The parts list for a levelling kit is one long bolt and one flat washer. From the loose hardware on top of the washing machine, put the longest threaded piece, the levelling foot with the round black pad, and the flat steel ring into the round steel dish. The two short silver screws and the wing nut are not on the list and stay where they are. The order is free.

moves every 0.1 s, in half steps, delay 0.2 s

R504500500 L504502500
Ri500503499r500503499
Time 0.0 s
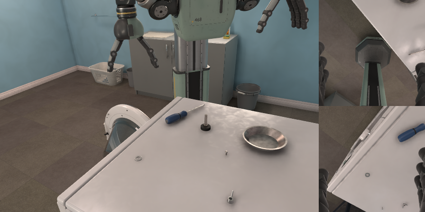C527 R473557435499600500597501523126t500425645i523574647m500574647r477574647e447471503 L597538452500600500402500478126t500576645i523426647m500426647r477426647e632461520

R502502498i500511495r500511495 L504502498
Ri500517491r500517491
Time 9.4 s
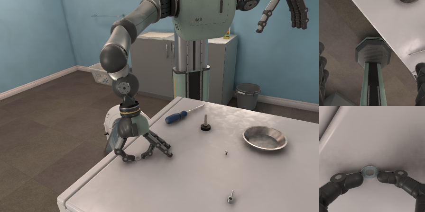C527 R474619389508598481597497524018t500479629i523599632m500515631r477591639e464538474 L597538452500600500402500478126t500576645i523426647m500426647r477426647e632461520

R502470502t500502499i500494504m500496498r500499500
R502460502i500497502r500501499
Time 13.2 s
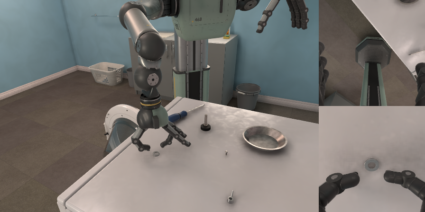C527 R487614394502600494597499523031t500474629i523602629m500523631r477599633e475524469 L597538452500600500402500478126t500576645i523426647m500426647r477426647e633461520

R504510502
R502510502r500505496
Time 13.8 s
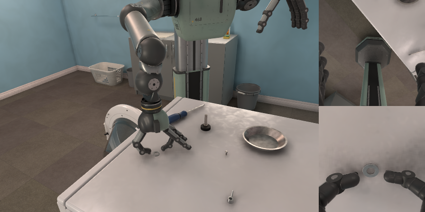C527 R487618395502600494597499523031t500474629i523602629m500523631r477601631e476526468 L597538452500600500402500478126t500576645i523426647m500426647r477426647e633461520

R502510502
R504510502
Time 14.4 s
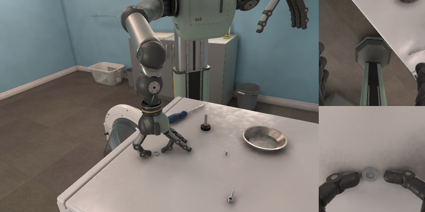C527 R487619395502600494597499523031t500475629i523602629m500523630r477600631e476527468 L597538452500600500402500478126t500576645i523426647m500426647r477426647e633461520

hold
hold
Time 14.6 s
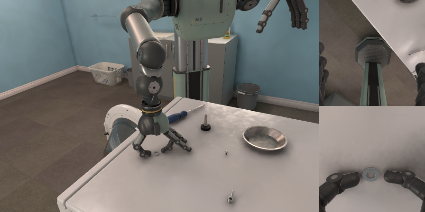C527 R487619395502600494597499523031t500475629i523602629m500523630r477601631e476527468 L597538452500600500402500478126t500576645i523426647m500426647r477426647e633461520

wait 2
R502502500
hold
Rt500503500m500498500r500502498
R504504502t500505500m500495500
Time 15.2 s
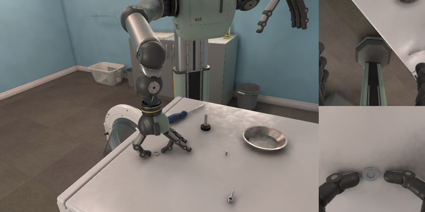C527 R487619394502600494597499523031t500475629i523602629m500523630r477601631e477527468 L597538452500600500402500478126t500576645i523426647m500426647r477426647e633461520

hold
R502502502m500495500
Rt500503500m500496500
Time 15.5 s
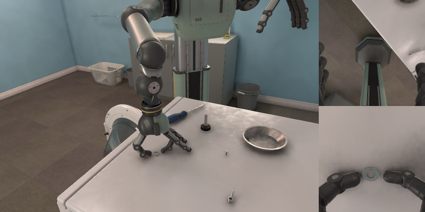C527 R488619394502600493597499523026t500477629i523602629m500521630r477600632e477527468 L597538452500600500402500478126t500576645i523426647m500426647r477426647e633461520

Rm500496500
Rt500503500m500496500
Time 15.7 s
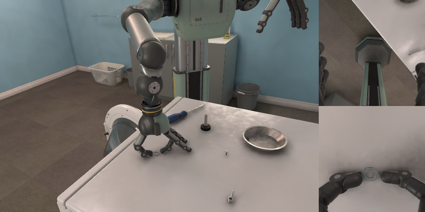C527 R487619394502600494597499523022t500479629i523602629m500518630r477600632e477527468 L597538452500600500402500478126t500576645i523426647m500426647r477426647e633461520

Rt500503500m500496500
Rt500500499m500499500
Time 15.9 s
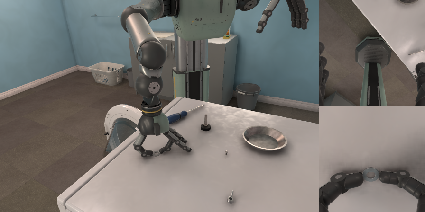C527 R487619394502600494597499523018t500480629i523602629m500516630r477600632e477527468 L597538452500600500402500478126t500576645i523426647m500426647r477426647e633461520

Rt500502499i500495504m500496498r500499500
Ri500494505r500497503
Rt500503499i500494505m500494498r500495504
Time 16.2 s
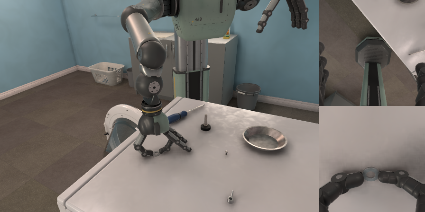C527 R487619395502600494597499523018t500480629i523602630m500516630r477599632e477527468 L597538452500600500402500478126t500576645i523426647m500426647r477426647e633461520

Ri500494505r500495504
R500504500t500504499i500494505
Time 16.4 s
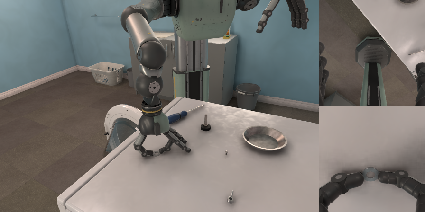C527 R488619395503600494597499523018t500480629i523600631m500515630r477597634e477527468 L597538452500600500402500478126t500576645i523426647m500426647r477426647e633461520

Ri500494505r500495504
hold
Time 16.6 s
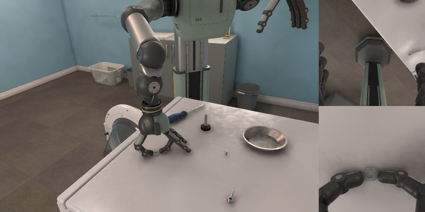C527 R488619395503600494597498523017t500480629i523599632m500515631r477596635e477527468 L597538452500600500402500478126t500576645i523426647m500426647r477426647e633461520

R500502500
R500496500i500494505
R500488500
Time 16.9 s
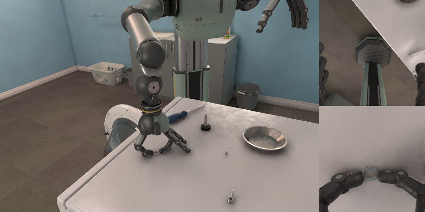C527 R488619395503600494597498523017t500480629i523598633m500515631r477595636e477527468 L597538452500600500402500478126t500576645i523426647m500426647r477426647e633461520

R500482500i500494505
R502474500
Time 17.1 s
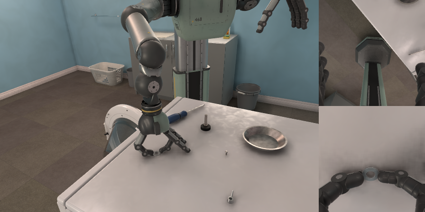C527 R488618395503600494597498523017t500480629i523596635m500515631r477593637e476526468 L597538452500600500402500478126t500576645i523426647m500426647r477426647e633461520

R502464502
R502462502
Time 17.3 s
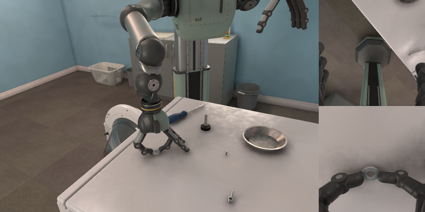C527 R487616394503600494597499523017t500480629i523592638m500515631r477592638e476525468 L597538451500600500402500478126t500576645i523426647m500426647r477426647e633461520

R500476502
hold
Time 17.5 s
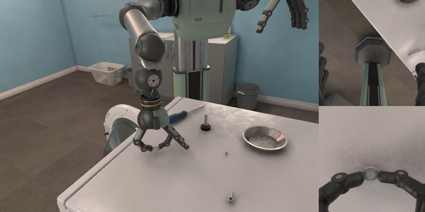C527 R488612394503600493597499523017t500480629i523591638m500515631r477592638e475523469 L597538451500600500402500478126t500576645i523426647m500426647r477426647e633461520

hold
hold
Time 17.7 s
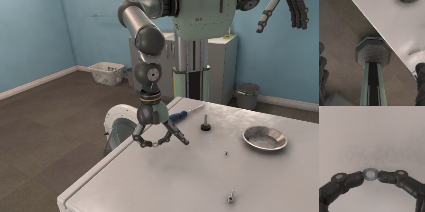C527 R487610395502600494597499523017t500480629i523591638m500515631r477592638e474522469 L597538452500600500402500478126t500576645i523426647m500426647r477426647e633461520

hold
R532490506498500500500e494488500
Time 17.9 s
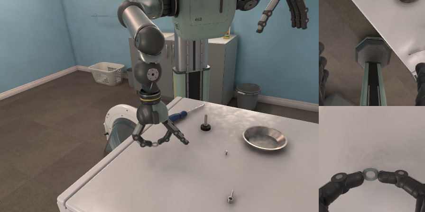C527 R487610395502600494597499523017t500480629i523591639m500515631r477592638e474522469 L597538452500600500402500478126t500576645i523426647m500426647r477426647e633461520

R565480510498500498500e494480502
R591478514496500496500e502478500 Le488500497
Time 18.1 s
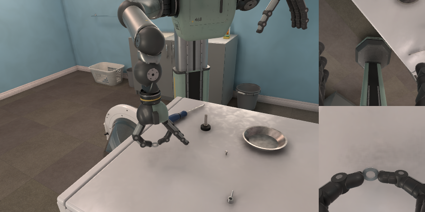C527 R488610395502600494597499523017t500480629i523591639m500515631r477592638e474521469 L597538451500600500402500478126t500576645i523426647m500426647r477426647e633461520

R603486519498500494500e512486497
R609492517498500494500e520488493
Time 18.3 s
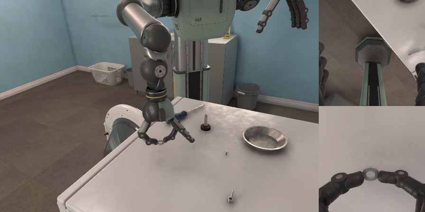C527 R496608396503600492597499523017t500480629i523591639m500515631r477592638e475519469 L597538451500600500402500478126t500576645i523426647m500426647r477426647e632462521

R609502519498500496500
R611500517496498494500
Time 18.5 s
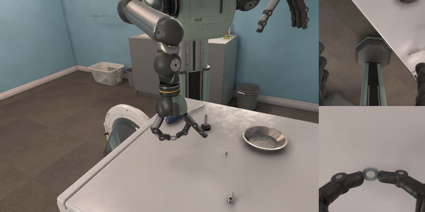C527 R508606397506599491597497523017t500480629i523591639m500515631r477592638e478517468 L597538452500600500402500478126t500576645i523426647m500426647r477426647e633461520

R609500517496498494500
R607500517496500494500
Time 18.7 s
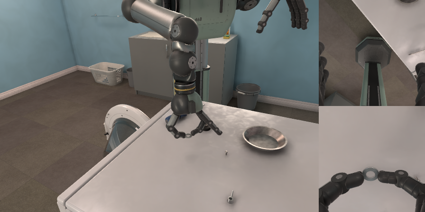C527 R520606399507599490597496523017t500480629i523591639m500515631r477592638e482517467 L597538452500600500402500478126t500576645i523426647m500426647r477426647e632461520

R611500519496500494500
R607502517496500494500
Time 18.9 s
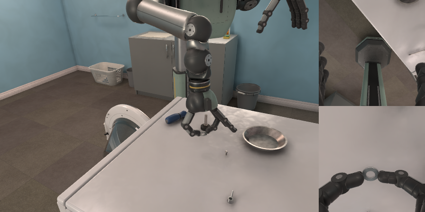C527 R531606400509599488597494524017t500480629i523591639m500515631r477592638e487518466 L597538451500600500402500478126t500576645i523426647m500426647r477426647e632461520

R611502517496498494500
R605504515498498494500
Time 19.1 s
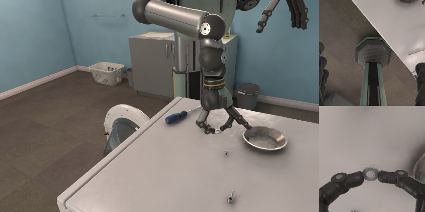C527 R543606402511598486597493524017t500480629i523591639m500515631r477592638e492519466 L597538452500600500402500478126t500576645i523426647m500426647r477426647e632461520

R599510515498500494500
R583518513496500496500e546510503
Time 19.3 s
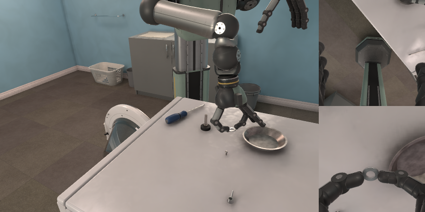C527 R555606404513598485596491525017t500480629i523591639m500515631r477592638e500520465 L597538452500600500402500478126t500576645i523426647m500426647r477426647e632461520

R569524511496500496500e538510501
R553524509
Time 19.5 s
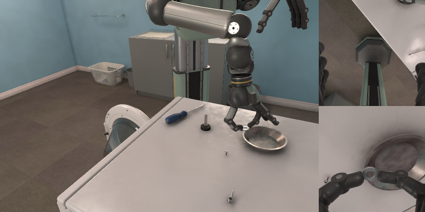C527 R565607405515598484596489524017t500480629i523591639m500515631r477592638e506522466 L597538452500600500402500478126t500576645i523426647m500426647r477426647e632461520

R536520506498500498500
R520512503
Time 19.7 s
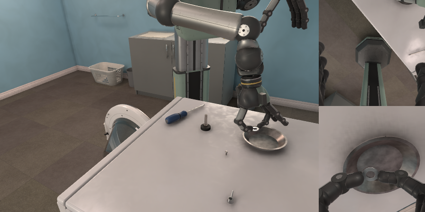C527 R571610406516597483596489525017t500480629i523591639m500515631r477592638e511523466 L597538452500600500402500478126t500576645i523426647m500426647r477426647e633460520

R506504500
hold
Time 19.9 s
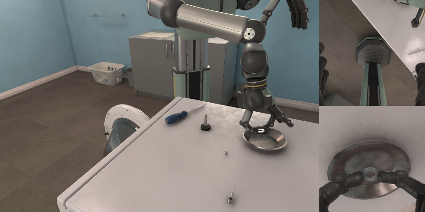C527 R575612407516597482596489525017t500480629i523591639m500515631r477592638e512524467 L597538452500600500402500478126t500576645i523426647m500426647r477426647e633460520

hold
hold
